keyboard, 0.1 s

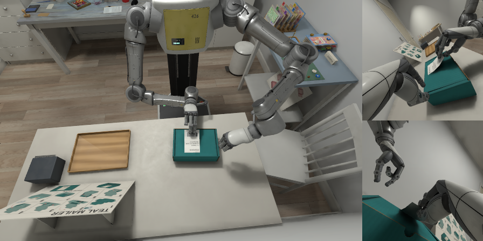R 45 756 390, -7 50 -86, -4 -87 -50, 0, tips 17 41 133, 25 53 135, 7 54 134, -11 47 60. L 192 746 310, -24 97 -5, 94 24 24, 7, tips 16 -34 134, 17 -67 136, 7 -47 80, -11 -44 72. Base. Camera 873, -1 86 52, 100 1 0

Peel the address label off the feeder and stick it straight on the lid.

R> a1 f2 w1
